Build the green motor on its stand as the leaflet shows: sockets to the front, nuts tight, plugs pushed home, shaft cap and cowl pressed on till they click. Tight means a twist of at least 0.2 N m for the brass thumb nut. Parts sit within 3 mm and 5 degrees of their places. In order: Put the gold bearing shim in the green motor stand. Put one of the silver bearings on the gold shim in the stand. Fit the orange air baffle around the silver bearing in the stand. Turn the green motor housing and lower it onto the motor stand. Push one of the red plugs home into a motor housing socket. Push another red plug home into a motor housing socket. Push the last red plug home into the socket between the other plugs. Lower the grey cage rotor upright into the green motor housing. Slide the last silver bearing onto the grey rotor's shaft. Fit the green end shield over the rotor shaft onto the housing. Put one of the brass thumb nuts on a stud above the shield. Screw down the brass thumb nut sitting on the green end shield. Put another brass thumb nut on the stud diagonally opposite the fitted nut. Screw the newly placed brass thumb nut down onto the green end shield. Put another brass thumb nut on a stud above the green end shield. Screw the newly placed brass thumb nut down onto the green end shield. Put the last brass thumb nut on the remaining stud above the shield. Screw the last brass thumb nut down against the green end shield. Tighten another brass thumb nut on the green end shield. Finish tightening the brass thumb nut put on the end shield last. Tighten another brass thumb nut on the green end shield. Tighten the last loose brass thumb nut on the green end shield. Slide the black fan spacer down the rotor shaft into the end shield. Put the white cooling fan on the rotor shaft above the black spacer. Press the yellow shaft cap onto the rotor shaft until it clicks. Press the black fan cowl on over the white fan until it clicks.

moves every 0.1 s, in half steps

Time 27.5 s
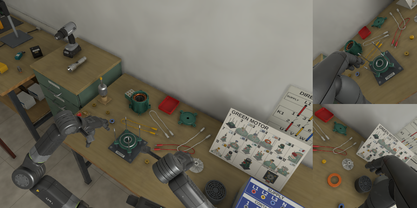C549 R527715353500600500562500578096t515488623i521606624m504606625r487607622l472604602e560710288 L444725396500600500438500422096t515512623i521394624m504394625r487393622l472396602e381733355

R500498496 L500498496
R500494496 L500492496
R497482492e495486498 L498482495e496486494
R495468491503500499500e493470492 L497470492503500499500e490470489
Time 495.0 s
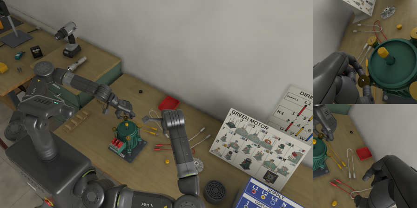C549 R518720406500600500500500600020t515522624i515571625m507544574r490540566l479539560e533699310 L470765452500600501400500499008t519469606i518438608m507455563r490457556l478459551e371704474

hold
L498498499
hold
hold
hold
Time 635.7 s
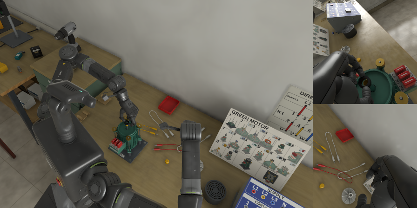C549 R540720392500600500527500596020t516522607i517571607m507544574r490540566l479539559e528695295 L473753435486597482419499559011t517472607i518436608m506455564r490458557l479459552e396699502

L498510499
L498510499
L497506501
hold
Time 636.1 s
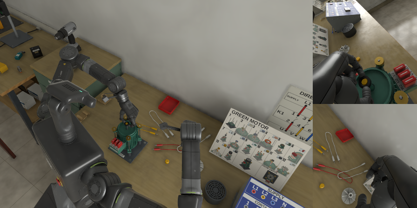C549 R540720392500600500527500596020t516522607i517571607m507544574r490540566l479539559e527695295 L473755435486597482419499559011t517472607i518436608m506455564r490458557l479459552e396700502

hold
hold
L498512499
L498526499
L498532499
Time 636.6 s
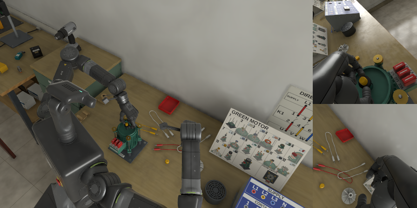C549 R540720392500600500527500596020t516522607i517571607m507544574r490540566l479539559e527695295 L472759435486597482419499559011t516472607i518436608m506455564r490458557l479459552e397701502

L499530502e504508502
L499526502e504502500
L497518501e502502501
L498508499
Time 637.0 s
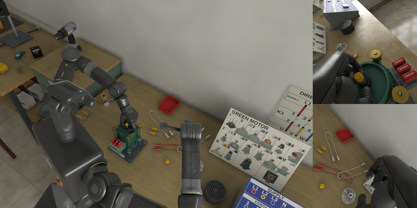C549 R540720392500600500527500596020t516522607i517571607m507544574r490540566l479539559e527695295 L473764435486597482419499559011t516472607i518436608m506455564r490458557l479459552e397702502

hold
hold
Lt501498499
Lt501499499i501504498
Lt500499500i500501500
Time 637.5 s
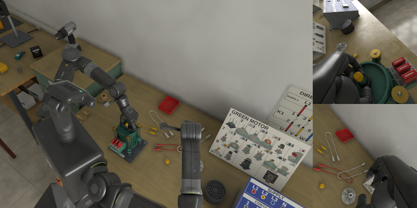C549 R540720392500600500527500596020t516522607i517571607m507544574r490540566l479539559e527695295 L473764435486597482419499559011t517472607i518436608m506455564r490458557l479459552e398703502

Lt499500500i500499500
Lt499501500i500499500
Lt499502500i500498500
Lt499503500i499498499
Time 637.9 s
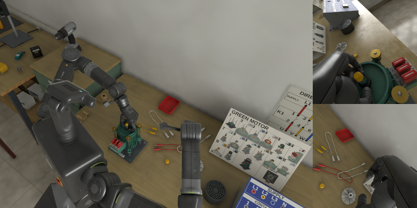C549 R540720392500600500527500596020t516522607i517571607m507544574r490540566l479539559e527695295 L473764435486597482419499559014t517473607i517434609m506455564r490458557l479459552e398703502

Lt499504500i499496500
Lt500502500i500497500m500501503r500500502l500500502
Li500498500m500501506r500501504l501502503
Lm500500506r500501503l500502505
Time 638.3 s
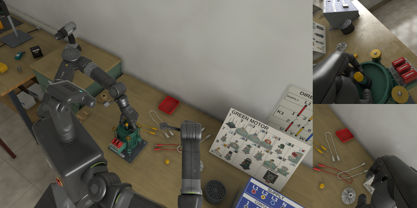C549 R540720392500600500527500596020t516522607i517571607m507544574r490540566l479539559e527695295 L473764435486597482419499559018t516476607i517430608m506456567r490458559l478460554e398703502

Lt501500499m500500506r500503504
Lm500500504r500502503l500500504
Lm500500503r500501503l501500502
Ll501500502
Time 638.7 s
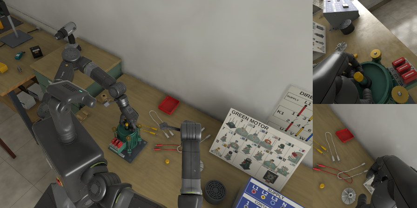C549 R540720392500600500527500596020t516522607i517571607m507544574r490540566l479539559e527695295 L473764435486597482419499559018t517476606i517430608m506456573r490461564l479461559e398703502

Lm500500501r500500502
Ri500500501 Lr500499502
Rt501498504i500504506m499500505
Rt501490513i501514515m498503522
Rt503477517i501526516m498525543
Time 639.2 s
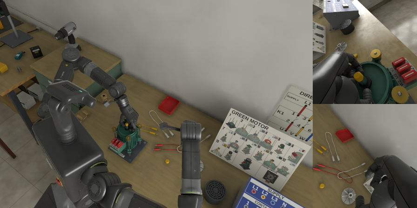C549 R540720392500600500527500596032t517516616i517581619m505544588r490540566l479539559e527695295 L473764435486597482419499559018t517476606i517430608m506456574r490460566l479461560e398703502

Rt498470511i504528509m500549543
Rt499477504m501557528
Rt497489500i504507500m501534509
Rt499496499i504502500m501519500
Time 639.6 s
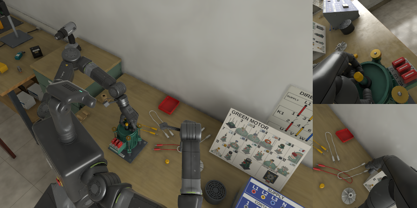C549 R540720392500600500527500596096t516489623i522606624m506600626r490540566l479539559e528695295 L473764435486597482419499559018t517476606i517430608m506456574r490460566l479461560e398703502

hold
R500502500t500504501i501498501m500498500 L497494501
R507520503500494500500t500509501i500493501m500489500 L497474501
R518544508500486500500t500514501i500488501m500488500 L499446502
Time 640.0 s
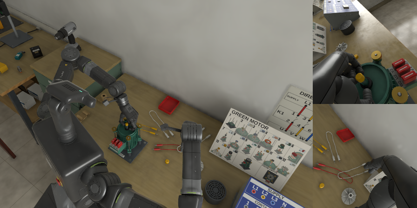C549 R541723393500600500524500597088t515495624i523600626m506597625r490540566l479539559e528696295 L472761435486597482419499559018t517476606i517430608m506456574r490460566l479461560e397702502

R529568513500480500500t500512500i500488500m500488500 L498420504501496498500
R535584514500476500500t500511500i500490500m500488500 L496406514503490499500
R537590515500474500500t500512500i500489500m500488500 L487412538505480498500e449460492
R539592516500472500500t500514500i500489500m500488500 L481426566507472494500
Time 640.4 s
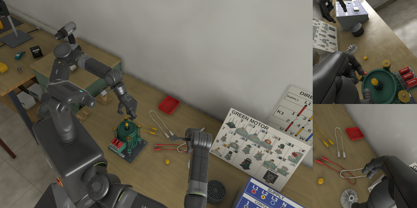C549 R549740396500600500507500600058t515510625i523585626m506582625r490540566l479539559e530702297 L471743440490598484414499550018t517476606i517430608m506456574r490460566l479461560e391695501

R538590517501472498500t500512500i500490500m500488500 L475440583509468495500
R538592517501474498500t500509500i500489500m500495500e518522528 L475448590509466495500
R538590517501474498500t500502500i500495500m500496500e519518535 L478452593511466496500
R540592514500472500500t500502500i500495500 L477456595510468498500
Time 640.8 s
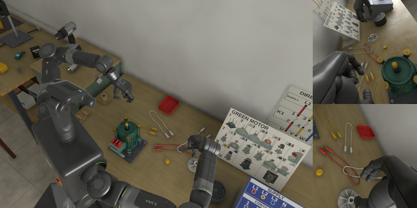C549 R557760400500600500487500599039t515520625i523574626m506574625r490540566l479539559e534706303 L467732459497599489404500528018t517476606i517430608m506456574r490460566l479461560e374694499

R540594514500472500500t500509498i500495499m500493499r500500499l500501500 L477458595510468498500
R541590516503474499500t500501500i500498500m500499500r499500500 L478460593512466499500
R539588516501474498500 L478460593512466499500e466498489
R535584514501474498500r500500501 L477460590511468500500e469498490
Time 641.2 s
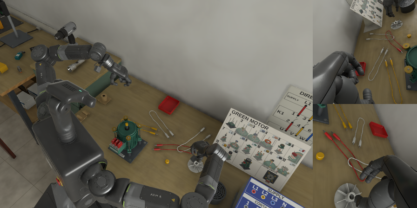C549 R566779403499600500468500595034t515522624i523572626m506572625r490540566l478539559e539714314 L462724479500600495400500504018t517476606i517430608m506456574r490460566l479461560e365696497

R530570511501478498500 L481466577511474500500e482494492
R523554508501484498500 L484474559508478501500
R512528503 L490484533
L495492511
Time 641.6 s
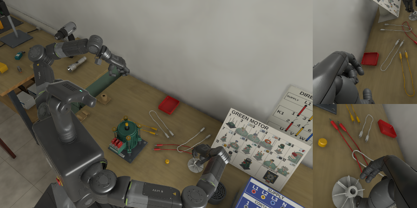C549 R570789405500600500459500591036t515521625i523572626m506572625r490540566l478539559e541721323 L460720490500600499400500491018t517476606i517430608m506456574r490460566l479461560e361695496

hold
R498496499500500500500
hold
hold
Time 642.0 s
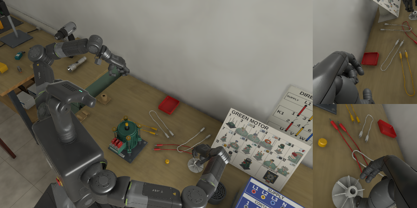C549 R570789405500600500459500591036t515521625i523572626m506572625r490540566l478539559e541721323 L460720490500600499400500492018t517476606i517430608m506456574r490460566l479461560e362695496

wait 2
R498496499
L497498497
hold
R499496497
L499498497
hold
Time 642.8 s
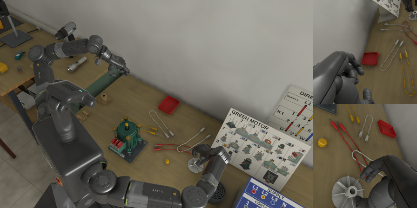C549 R570789404500600500459500591036t515521625i523572626m506572625r490540566l478539559e541721323 L460720490500600499400500492018t517476606i517430608m506456574r490460566l479461560e362695496

R498510499
R498534499e499510506
R498552499e500518511
R498552499
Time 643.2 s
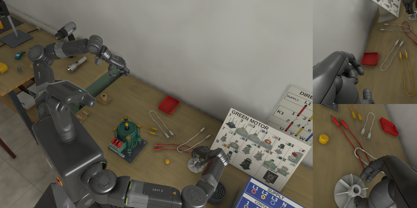C549 R570795405500600500459500591036t515521625i523572626m506572625r490540566l478539559e541723324 L460720490500600499400500492018t517476606i517430608m506456574r490460566l479461560e362695496

R499538497
R499516497
hold
hold
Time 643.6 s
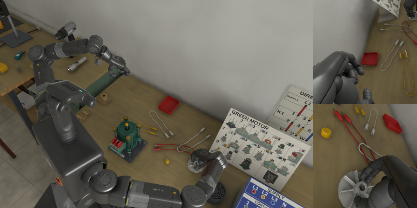C549 R570800404500600500459500591036t515521625i523572626m506572625r490540566l478539559e541726325 L460720490500600499400500492018t517476606i517430608m506456574r490460566l479461560e362695496

hold
R498498499t500506500i500494500m500495500
hold
Rt500506500i500494500m500495500
Rt500505500i500494500m500495500
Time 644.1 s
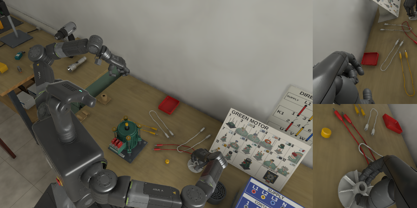C549 R570800404500600500459500591025t515527625i523566626m506567625r490540566l478539559e541726325 L460720490500600499400500492018t517476606i517430608m506456574r490460566l479461560e362695496

Rt500505500i500494500m500495500
Rt500502500i500498500m500495500
Rt500500499m500495500
Rt500503499i500497499m500499500
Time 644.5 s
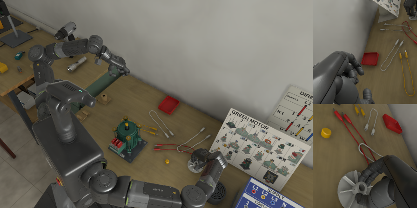C549 R570800404500600500459500591021t515527625i524564626m506562626r490540566l478539559e541726325 L460720490500600499400500492018t517476606i517430608m506456574r490460566l479461560e362695496

Rt500508499i500494499m500499499r500500499
Rt501513497i499493498m500498498r500500497l501500498
Rm500497498
Rt502511497m500496498r500500497l501500497
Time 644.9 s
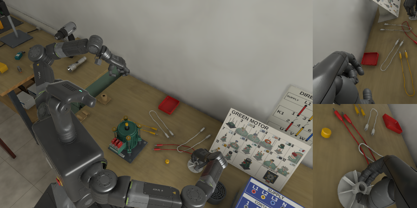C549 R570800404500600500459500591019t514529625i524563626m506562625r490540564l479540558e541726325 L460720490500600499400500492018t517476606i517430608m506456574r490460566l479461560e362695496

Ri499493498r500500497
Rr500500497l500500498
Rm500496499r500500497l500500498
R498482499
R498456499r500500497l500501498
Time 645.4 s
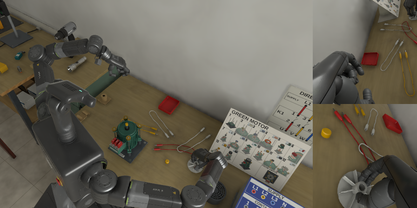C549 R570799404500600500459500591019t515529624i524563626m506562625r490540560l479540554e541725325 L460720490500600499400500492018t517476606i517430608m506456574r490460566l479461560e362695496

R486430502
R463416509r500501498l500501498e499454478
R440416517e497452477
R424424523e496460479
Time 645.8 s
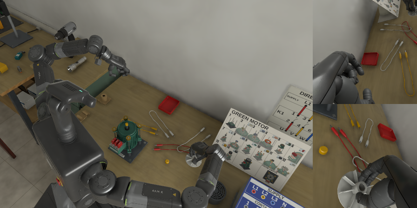C549 R563784406500600500459500591019t515529624i524563626m506562625r490541558l478541552e540717320 L460720490500600499400500492018t517476606i517430608m506456574r490460566l479461560e362695496

R413434527r499501499l500501499e496464485
R411444528e496468489
R407442530e496462498
R404448527500498500500r500501499
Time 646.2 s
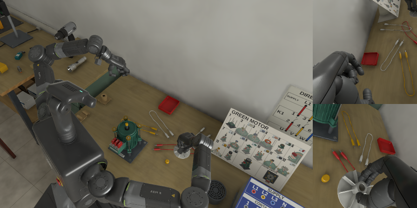C549 R545772412500600500459500591019t515529624i524563626m506562625r490541557l478542551e540710318 L460720490500600499400500492018t517476606i517430608m506456574r490460566l479461560e362696496

R404444529
R406448528
R405446530
R405448530e498458530
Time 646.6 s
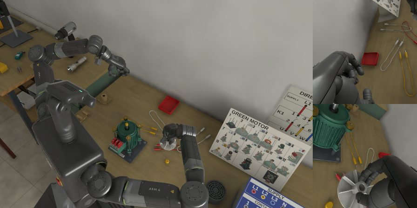C549 R525761418501600500459500591019t515529624i524563626m506562625r490542556l478542551e539703321 L460720490500600499400500492018t517476606i517430608m506456574r490460566l479461560e362695496

R406448528e495452535
R406448528e493448541
R404448529e490448546
R406446528e487446549
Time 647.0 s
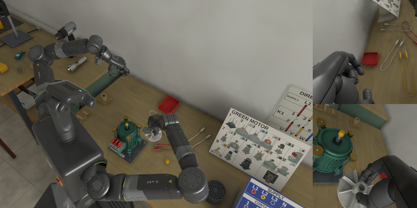C549 R506750424501600500459500591018t515529624i524563626m506562625r490542556l478542551e538692329 L460720490500600499400500492018t517476606i517430608m506456574r490460566l479461560e362695496

R406448528e482446553
R406448528e476442557
R404456529t503510498i499492498r500501500e472444562
R404462529e467444564
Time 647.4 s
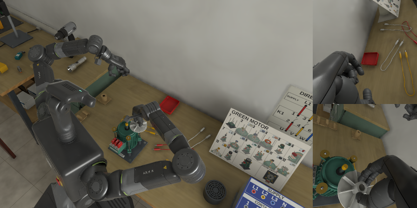C549 R486740431501600500459500591019t515529625i524563626m506562625r490542556l478542551e533680341 L460720490500600499400500492018t517476606i517430608m506456574r490460566l479461560e362695496

R417482524
R442508516
R469520506
R489512500
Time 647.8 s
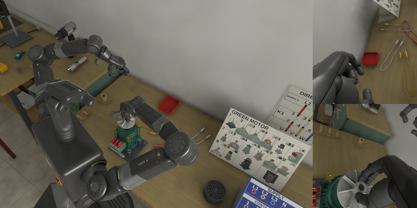C549 R472740435501600500458501591019t516529625i525563626m506562625r490543556l478542551e528674351 L459720490500600499400500492018t517476606i517430608m506456574r490460566l479461560e362695496

R499502497
hold
hold
hold
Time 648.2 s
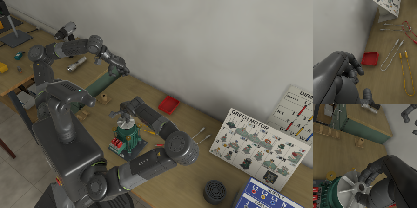C549 R472741435500600500458500591019t516529625i525563626m506562625r490543556l478542551e528674351 L460720490500600499400500492018t517476606i517430608m506456574r490460566l479461560e362695496

hold
R503500497
hold
hold
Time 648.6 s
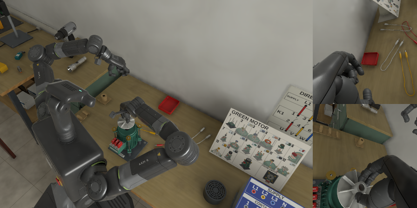C549 R473741435500600500458500591019t516529625i525563626m506562625r490543556l478542551e528674351 L459720490500600499400500492018t517476606i517430608m506456574r490460566l479461560e362695496

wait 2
R502500501
R504504502
R504508502
R502508501
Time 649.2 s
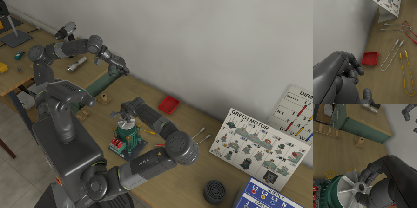C549 R473743435500600500458500591019t516529625i525563626m506562625r490543556l478542551e528675352 L459720490500600499400500492018t517476606i517430608m506456574r490460566l479461560e362695496

R501508498
R501508498
R499508497
R499508497
